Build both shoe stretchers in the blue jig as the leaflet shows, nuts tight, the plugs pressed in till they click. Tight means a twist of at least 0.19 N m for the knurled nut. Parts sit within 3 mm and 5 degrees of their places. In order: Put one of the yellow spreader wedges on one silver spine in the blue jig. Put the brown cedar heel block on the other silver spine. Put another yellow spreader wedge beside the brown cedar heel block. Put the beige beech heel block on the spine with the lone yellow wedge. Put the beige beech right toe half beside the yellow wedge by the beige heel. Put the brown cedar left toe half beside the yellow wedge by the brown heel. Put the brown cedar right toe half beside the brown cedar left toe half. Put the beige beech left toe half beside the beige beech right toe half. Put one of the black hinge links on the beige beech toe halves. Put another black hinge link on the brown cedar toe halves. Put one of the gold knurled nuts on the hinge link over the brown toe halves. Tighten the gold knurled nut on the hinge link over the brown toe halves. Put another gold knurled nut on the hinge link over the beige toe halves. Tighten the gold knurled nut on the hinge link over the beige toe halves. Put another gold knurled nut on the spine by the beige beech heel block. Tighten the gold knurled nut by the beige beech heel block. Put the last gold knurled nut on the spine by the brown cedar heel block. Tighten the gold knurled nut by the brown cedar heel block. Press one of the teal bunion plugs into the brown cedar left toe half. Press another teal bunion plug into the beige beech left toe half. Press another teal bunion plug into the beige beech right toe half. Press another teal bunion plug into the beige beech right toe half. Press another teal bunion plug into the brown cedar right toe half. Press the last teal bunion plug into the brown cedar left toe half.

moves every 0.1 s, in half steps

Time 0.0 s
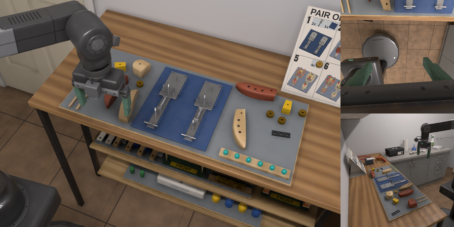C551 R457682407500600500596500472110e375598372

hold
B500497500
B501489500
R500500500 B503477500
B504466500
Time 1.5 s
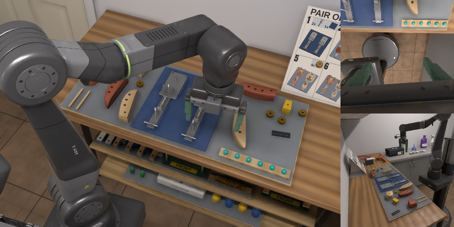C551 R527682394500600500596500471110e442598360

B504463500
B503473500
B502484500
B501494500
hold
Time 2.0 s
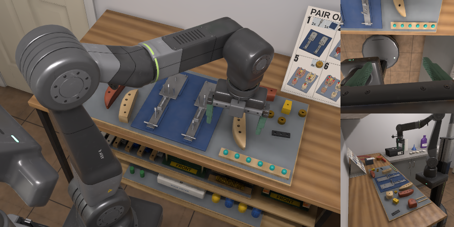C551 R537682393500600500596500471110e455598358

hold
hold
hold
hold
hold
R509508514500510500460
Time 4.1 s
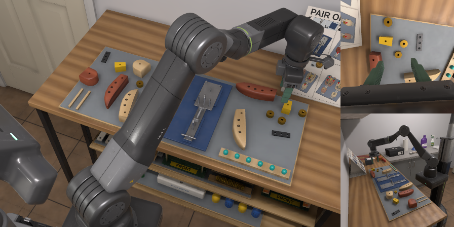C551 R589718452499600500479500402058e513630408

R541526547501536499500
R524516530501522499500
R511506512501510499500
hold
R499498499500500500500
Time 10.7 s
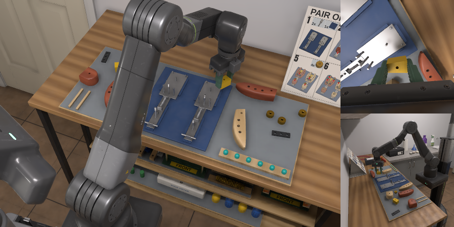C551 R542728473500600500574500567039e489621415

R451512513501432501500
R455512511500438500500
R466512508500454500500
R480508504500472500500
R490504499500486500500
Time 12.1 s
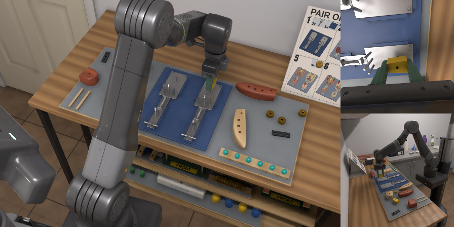C551 R533732475500600500538500592039e485620416

hold
R500504500
R500510500
R499510499
R499508499
R499508499
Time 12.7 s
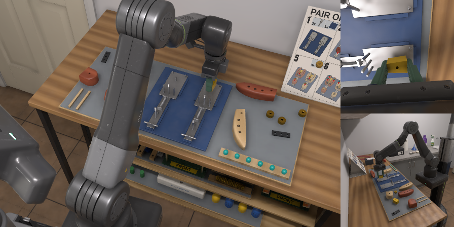C551 R533734475500600500538500592039e485621417

R499510499
R499514499
R499516499
R499514499
R499510499
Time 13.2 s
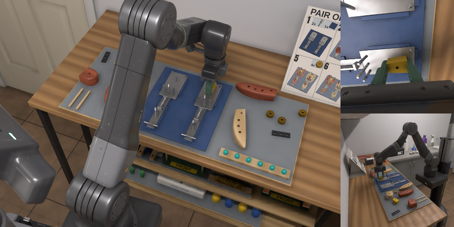C551 R533738475500600500538500592039e486623419

hold
hold
R499500499500502500510
hold
hold
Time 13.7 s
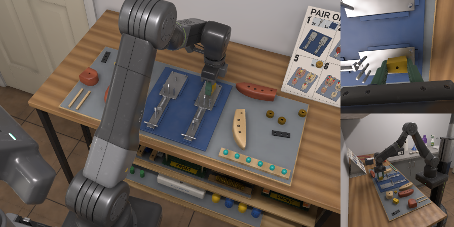C551 R533739475500600500539500592048e486623419

hold
hold
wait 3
R499482499
R494462497500500500525
R472446502
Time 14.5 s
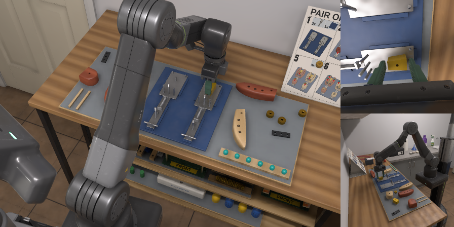C551 R533735475500600500539500592049e485621418

R445442507500502500500
R417454514500504500500
R396470517500504500500
R388478518500506500500
R386482516500506500500
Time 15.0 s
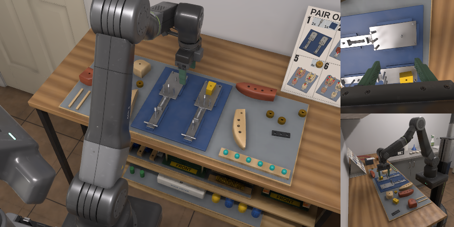C551 R510724479500600500542500591074e471614412

R385488518501504501500
R386492519501504501500
R388494518500506500500
R385494518499506501500
R385496518500506503500
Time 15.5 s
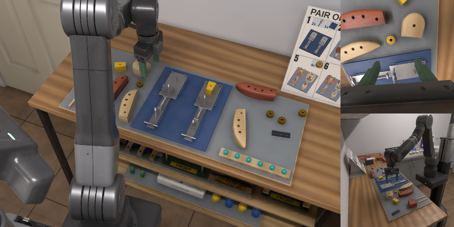C551 R478722485500600500547500588074e457612411

R388500518501506501500
R388504518
R386506519500504500500
R388510518500506500500
R390512517500506503500
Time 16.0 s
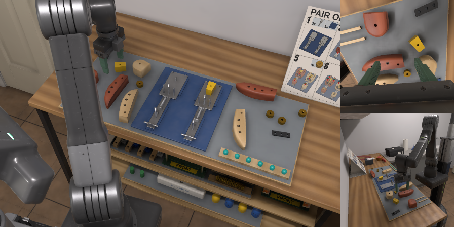C551 R446724491501600500551500586074e444614413

R397516516500504503500
R411522512501504501500
R437520508
R462516504501502501500
R484508499
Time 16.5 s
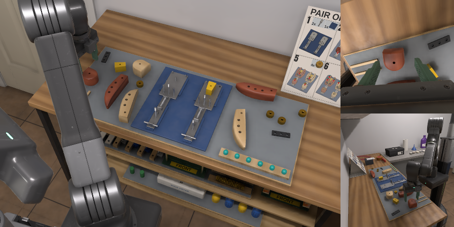C551 R425729494500600500554500584074e434618418

hold
R501498499
R501498499
hold
hold
R504496496
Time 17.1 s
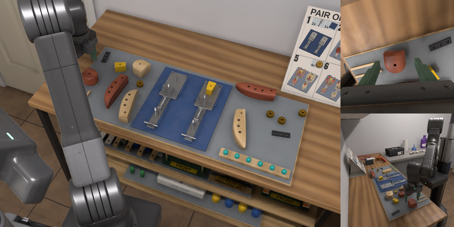C551 R424729494500600500554500584074e433619418

hold
R503498497
hold
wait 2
R504508493
R507520490
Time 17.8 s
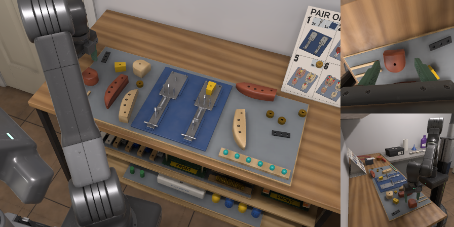C551 R425730494500600500554500584074e434618418

R509534487500502500500
R509542484
R506534487
R505522491
R503510494
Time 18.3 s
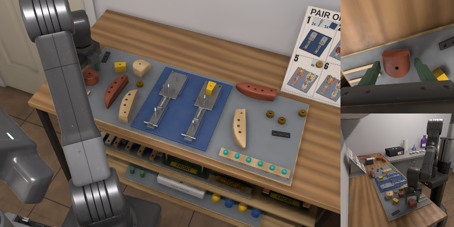C551 R427739491500600500555500583074e433621421

hold
hold
R501498499500500500460
R501498499500500500460
R503498497500500500460
R501498496500500500460
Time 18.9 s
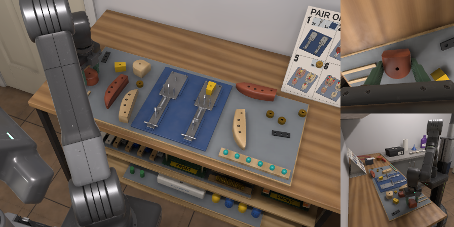C551 R427740491500600500555500583055e433621421

R500498497500500500490
R500498497500500500490
R501498499500500500490
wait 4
R503480497500502500500
R509460492500506500500
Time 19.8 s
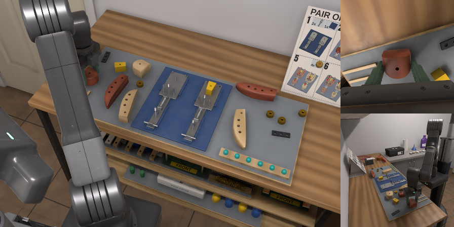C551 R427739491500600500556500583055e433620420

R532446473500520500500
R560442454500538500500
R577448440500550500500
R586458434500556500500
R590466433499560499500
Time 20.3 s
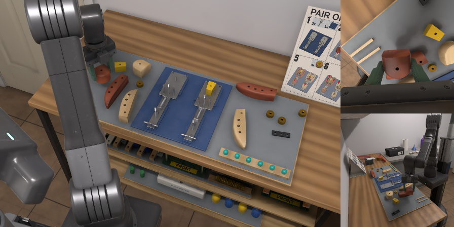C551 R443725479500600500582500557055e443610405

R592470430499560499500
R592476430500560500500
R592480430500562500500
R592486430499562499500
R592494430499560499500
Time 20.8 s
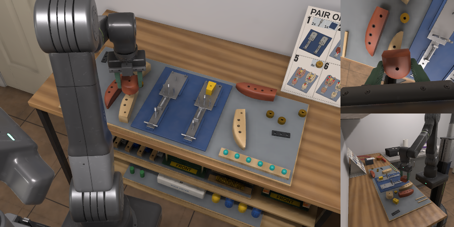C551 R468719460500600500600500502055e454602389

R587502433499556499500
R576510442499550499500
R554514460499538499500
R533514476500522500500
R515510489500510500500
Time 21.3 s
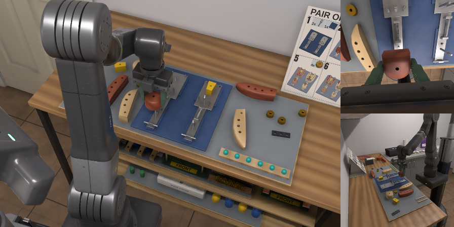C551 R486721446499600500592501462055e459601383

R504502496
hold
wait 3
R499500501
hold
R497500500
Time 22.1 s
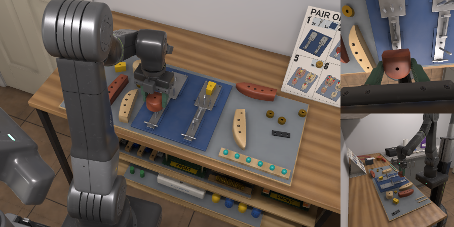C551 R486722446499600499592500461055e459601384

hold
hold
hold
R501506499
R501510499
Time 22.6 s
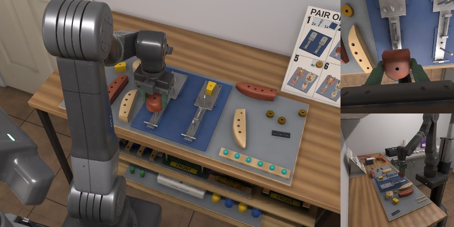C551 R486723446499600499592500461055e459601384

R501510499
R499510499
R499510499
R499512499
R501512499500498500500
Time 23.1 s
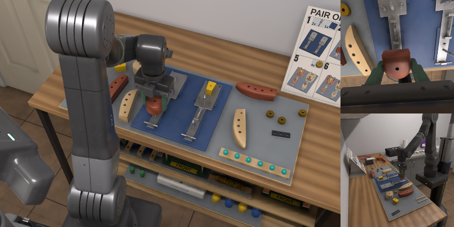C551 R486726446499600499592500461055e459602387

R501510499
R499508499
R499508499
R500508500
R500510500
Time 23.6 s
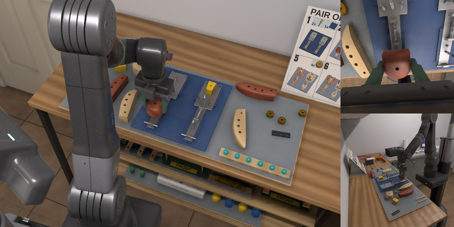C551 R486729446499600499592500461055e460603389

R500516497
R500520497
R500520500
R500518500
R499514499
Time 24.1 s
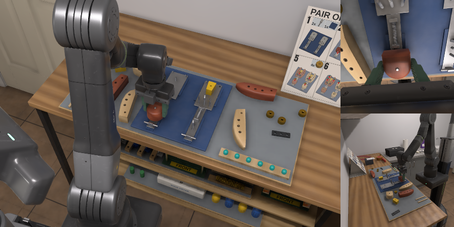C551 R486735446499600499592500461055e461604394

R499512499
R500512497
R500510500
R500504500
hold
R499502499500500500500
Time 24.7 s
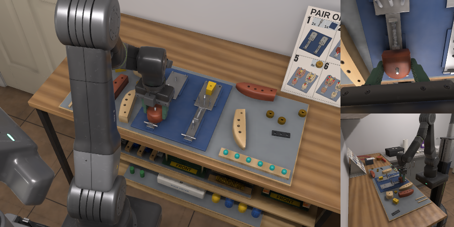C551 R486737446500600500592500461055e461605396

hold
hold
R500502497500500500510
hold
hold
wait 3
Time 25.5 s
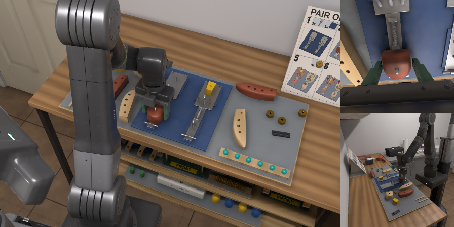C551 R486737446500600499592500461065e461605396

R500480500
R497460503501500499485
R490446518503496500500
R477444538500490500500
R461458567500484500500
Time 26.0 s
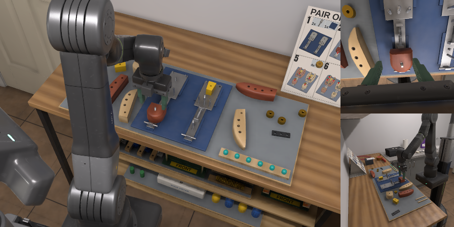C551 R484727451500600500594500465059e459603390

R447478592500480500500
R442494601500476500500
R440502600500476500500
R440506600501476501500
R442508601501476501500
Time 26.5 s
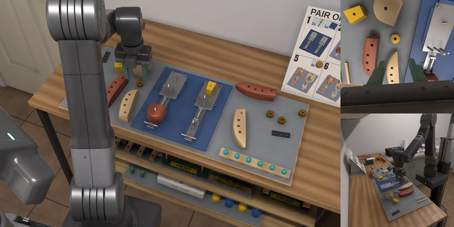C551 R468724478501600500599499486050e453609406

R443512599500476500500
R443518597501476501500
R446522591501478501500
R453524579501482501500
R468522554501486501500
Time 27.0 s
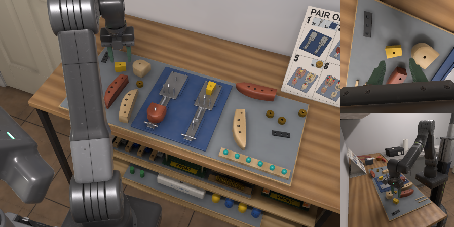C551 R453730504500600500600500507050e446622426

R481516534501492501500
R492506515
hold
hold
hold
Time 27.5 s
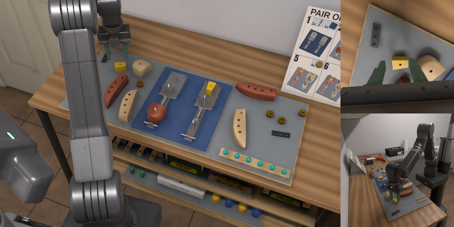C551 R450732509500600500599500511050e445626430

hold
R503498497
R504498496
hold
hold
hold
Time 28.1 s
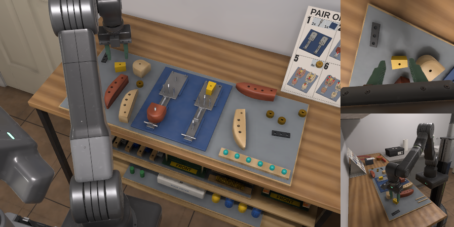C551 R451732509500600500599500511050e445626429

R505506488
R509514481
R508526483
R506536487
R504534493
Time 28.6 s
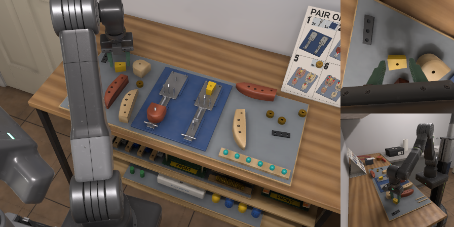C551 R452739506500600500599500511050e445626430

R501524496
R500512497
hold
R501498499501498499500
R501498499501498499460
